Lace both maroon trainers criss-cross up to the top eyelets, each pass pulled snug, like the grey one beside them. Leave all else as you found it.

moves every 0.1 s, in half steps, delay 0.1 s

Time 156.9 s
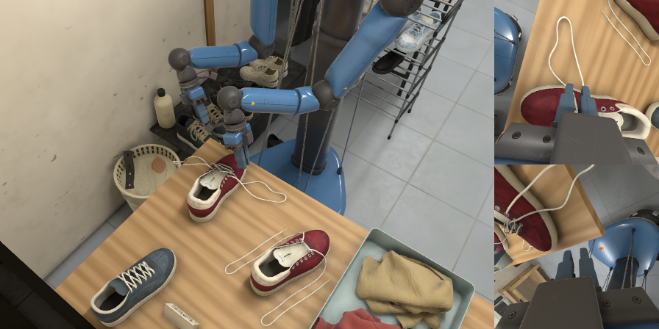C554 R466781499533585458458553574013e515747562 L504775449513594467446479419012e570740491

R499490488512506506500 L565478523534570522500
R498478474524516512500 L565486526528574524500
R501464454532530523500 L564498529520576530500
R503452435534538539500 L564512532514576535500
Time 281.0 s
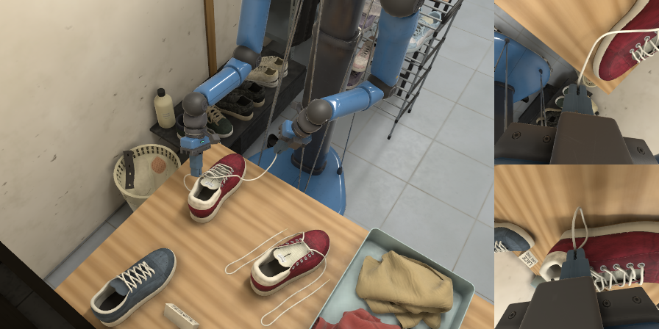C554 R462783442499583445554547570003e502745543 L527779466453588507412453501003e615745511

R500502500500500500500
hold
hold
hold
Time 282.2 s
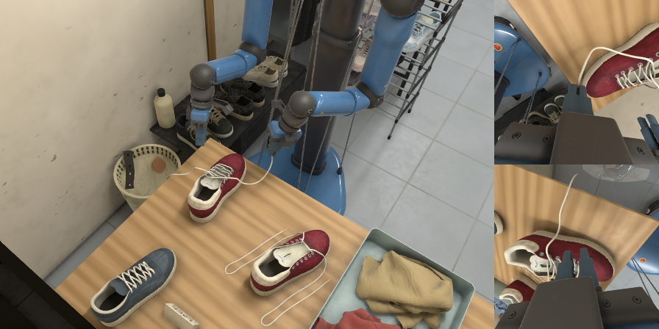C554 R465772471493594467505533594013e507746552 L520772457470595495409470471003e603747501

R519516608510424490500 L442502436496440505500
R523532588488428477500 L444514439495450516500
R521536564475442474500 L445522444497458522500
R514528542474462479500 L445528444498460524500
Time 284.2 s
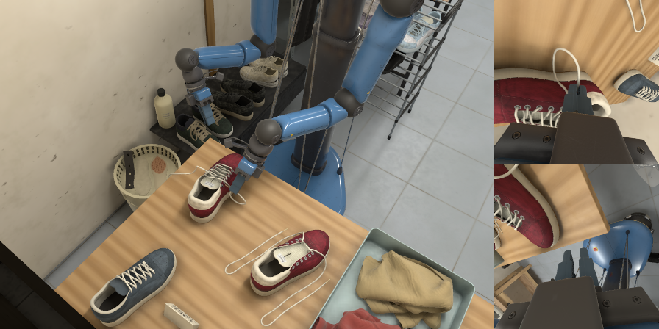C554 R470779496529588463451547573013e516747563 L492782427458585467468452418003e584744489

L497494502489492476500
L497496502490492477500
L496498501
L494500499499498496500
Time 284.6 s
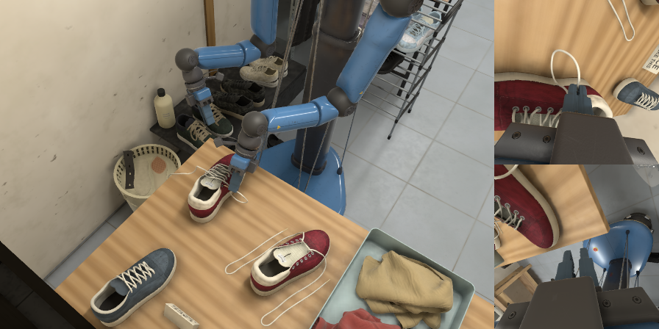C554 R470779496529588463451547573013e516747563 L491781428475588459465452419003e577743488

L494502502
L494502502
L494500502
L492498503
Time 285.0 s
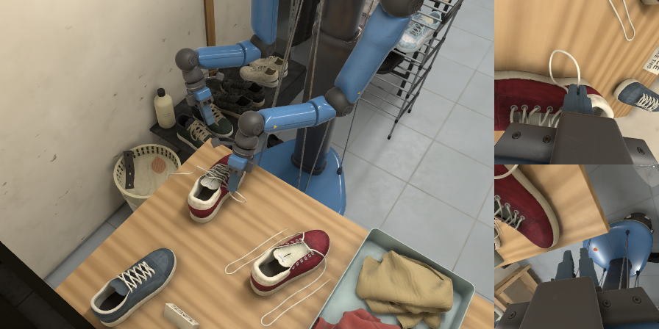C554 R470779496529588463451547573013e516747563 L490781428476588459465453419003e575742487

L492500503501504504500
L491500502503506510500
L491502502504506512500
L492500503504506512500
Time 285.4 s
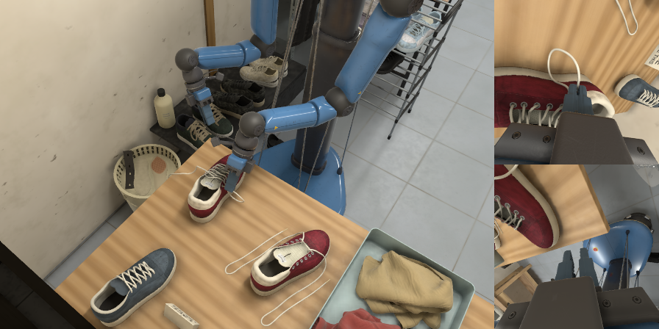C554 R470779496529588463451547573013e516747563 L488782428470587461465452420003e576742488

L495500504
L494500502502504503500
L493504500507508512500
L496506498510512523500
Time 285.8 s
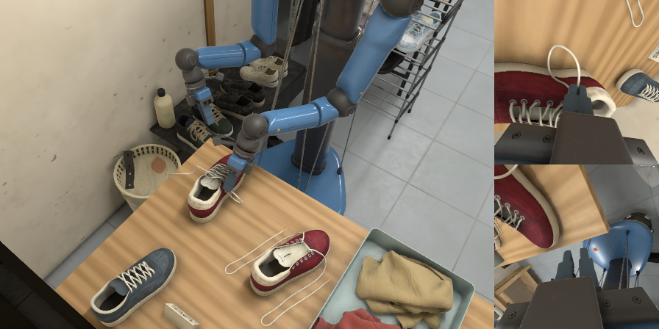C554 R470779496529588463451547573013e516747563 L487782429464586464465452420003e577742488

L497504500506510518500
L498502501
hold
hold
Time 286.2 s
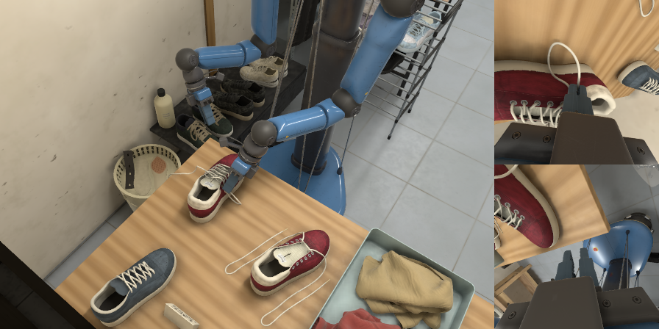C554 R470779496529588463451547573013e516747563 L487782429454583470465451420003e581744488

L497500502
L497500502500500500510
L497500502
hold
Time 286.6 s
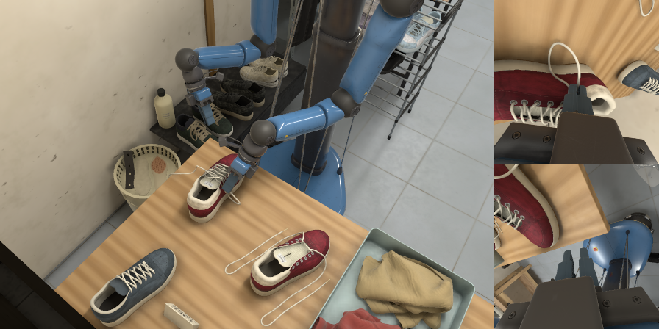C554 R470779496529588463451547573013e516747563 L486782429454583469465451420004e581744488

hold
hold
hold
L498500501
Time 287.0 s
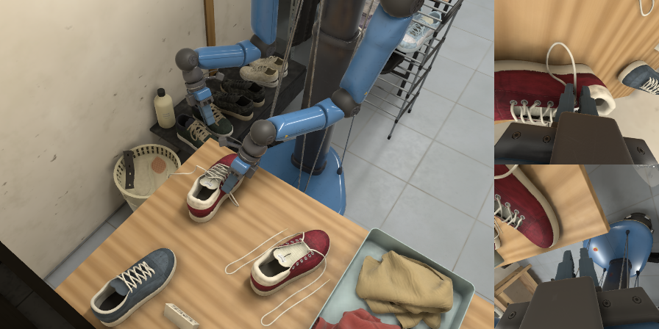C554 R470779496529588463451547573013e516747563 L486782429454583469465451420012e581744488

hold
hold
hold
hold
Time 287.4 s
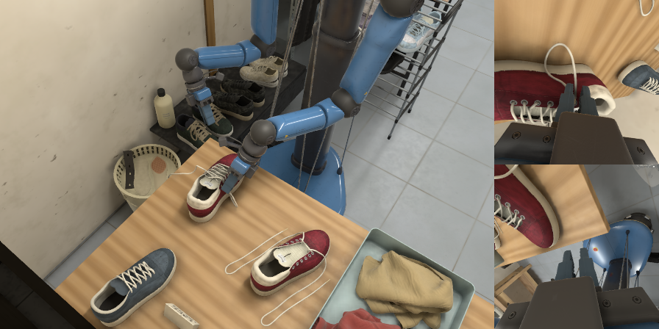C554 R470779496529588463451547573013e516747563 L486782429454583469465451420012e581744488

hold
hold
hold
hold
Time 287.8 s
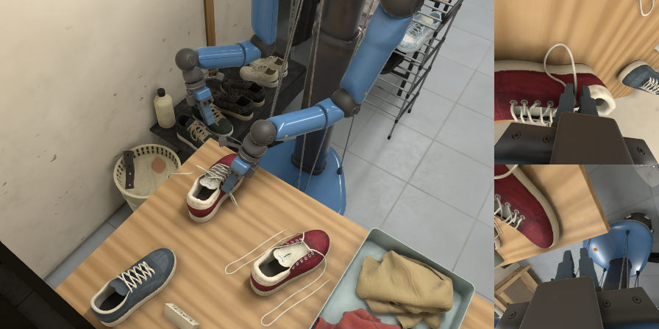C554 R470779496529588463451547573013e516747563 L486782429454583469465451420012e581744488

hold
hold
hold
R487506490504498502500 L509480508
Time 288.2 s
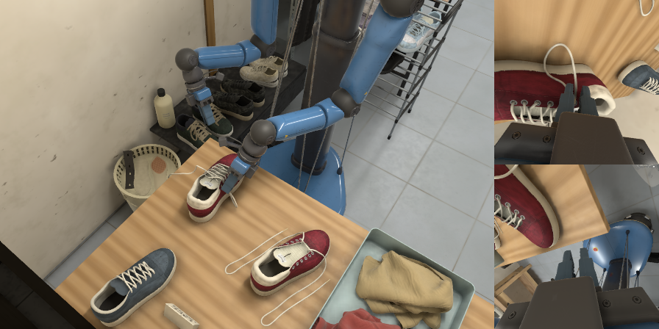C554 R470779496529588463451547573013e516747563 L486782429454583469465451420012e581744488

R472514476509498506500 L523462520500504497500
R457522460514500509500 L550462540500520483500
R446528448520500513500 L573468557497536470500
R439532443522498516500 L589470568497548462500
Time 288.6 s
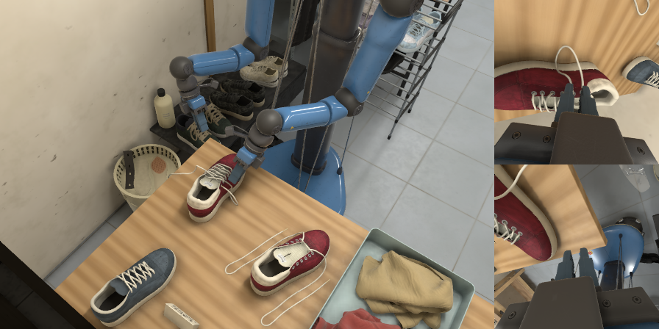C554 R463783490525592471448538577013e510747558 L494775436458587473453454424013e584745490

R435532441522496519500 L597474575500558460500
R435532441520494520500 L597486582502570469500
R435532441520494520500 L593502583504578482500
R441530445520494520500 L578524574502578503500
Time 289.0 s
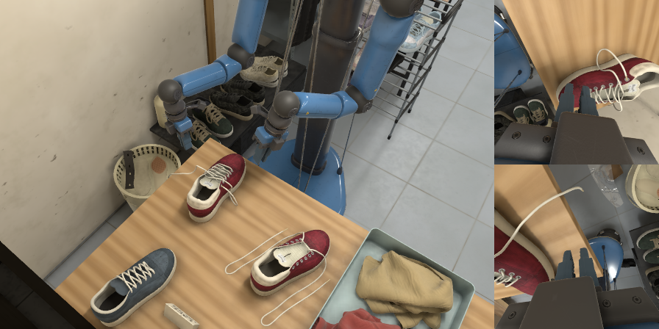C554 R449791477513598488442518579013e497744544 L514771452471595489415469457013e593746495

R447526450517492520500 L559540565502572523500
R461518464511492514500 L542538549500552527500
R476512478506496511500 L526524531498530521500
R488506491 L512512516500514510500
